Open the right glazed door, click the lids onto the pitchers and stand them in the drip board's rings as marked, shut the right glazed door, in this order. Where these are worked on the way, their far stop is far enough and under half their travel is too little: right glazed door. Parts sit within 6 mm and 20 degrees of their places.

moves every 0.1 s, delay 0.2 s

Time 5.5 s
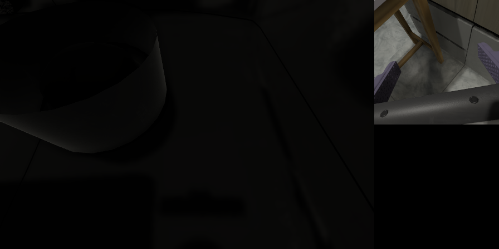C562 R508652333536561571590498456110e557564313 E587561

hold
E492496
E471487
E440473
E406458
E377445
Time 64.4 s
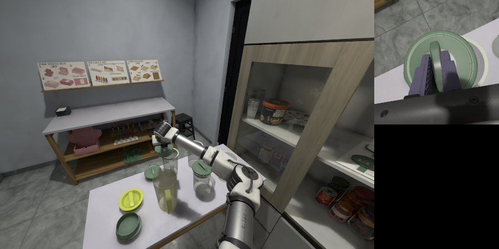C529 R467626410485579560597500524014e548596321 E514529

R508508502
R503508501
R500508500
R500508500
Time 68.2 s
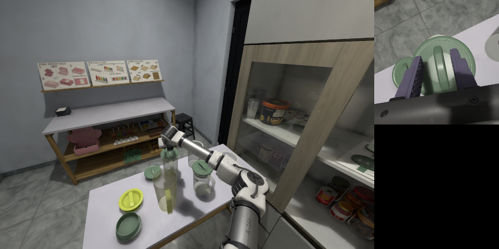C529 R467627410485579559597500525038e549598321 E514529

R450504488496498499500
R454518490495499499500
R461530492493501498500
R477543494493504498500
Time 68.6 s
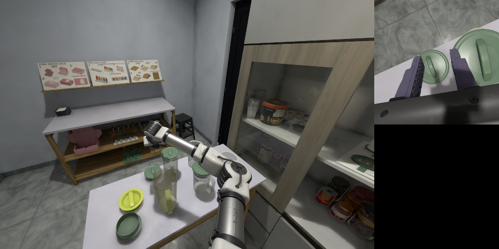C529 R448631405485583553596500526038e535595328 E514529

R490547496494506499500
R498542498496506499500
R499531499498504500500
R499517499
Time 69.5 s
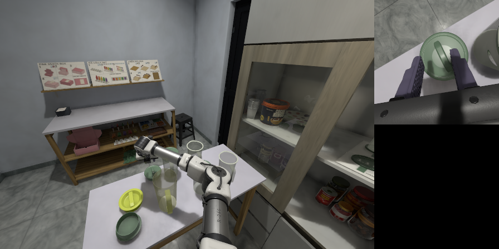C529 R443651403491588547598500518038e526604329 E514529

R495531507
R498531504
R501529502
R503525501
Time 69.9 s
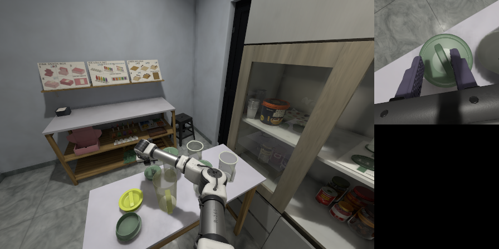C529 R441661406492588547598500518038e522608329 E514529

R503522500
R504518501
R503511501
hold
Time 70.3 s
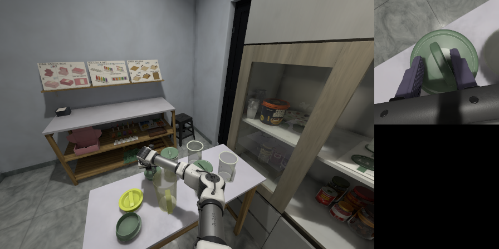C529 R442671407492588547598500518038e522613328 E514529

hold
R500499500500500500462
hold
hold
hold
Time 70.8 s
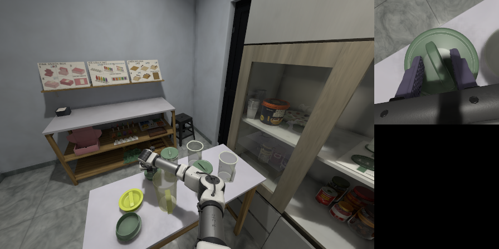C529 R443673407492588547598500518032e522613327 E514529

hold
hold
hold
hold
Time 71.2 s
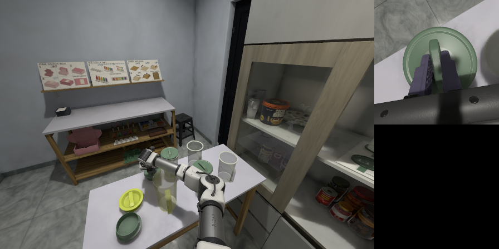C529 R443673407492588547598500518014e522613327 E514529

R500484500
R499467500
R499452500
R497447500500499500500
R491445504500498500500
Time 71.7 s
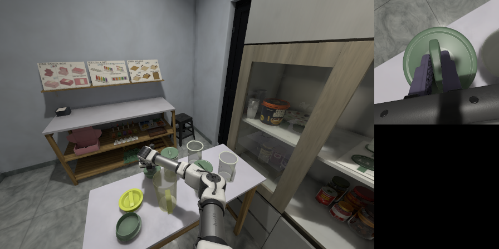C529 R443664407492588548598500518014e523608329 E514529

R485447507500496500500
R487447511500495500500
R495447513500494500500
R509449515500493500500
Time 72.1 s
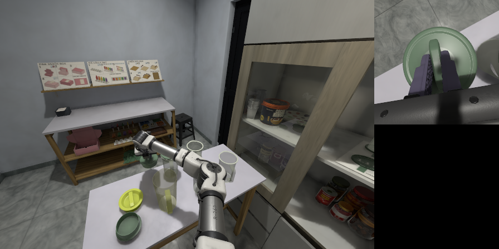C529 R438638410489588547597499523014e519596331 E514529

R521454516500493501500
R536464516500494501500
R545474514500495500500
R552484513501496500500
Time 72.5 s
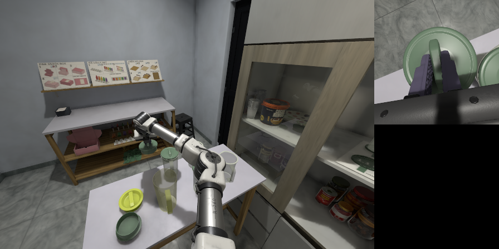C529 R446619416484588546595500532014e522586331 E514529

R554492512500497500500
R555499511500497500500
R556504510
R556508509
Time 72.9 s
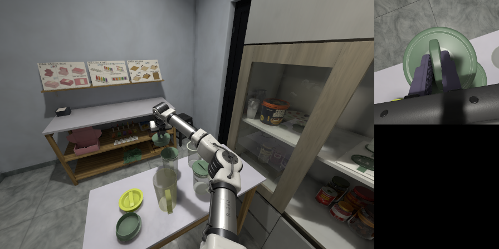C529 R465615421482587545593500537014e535586328 E514529

R555510508
R553515508500501500500
R549519509500503500500
R539520508500503500500
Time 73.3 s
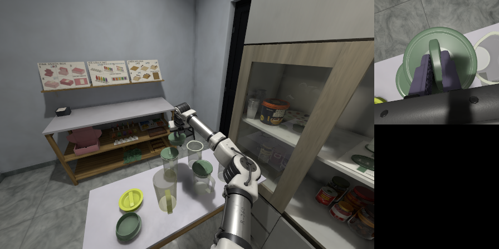C529 R492619425482587545593500537014e547589323 E514529

R527518506500503500500
R514511503
hold
hold
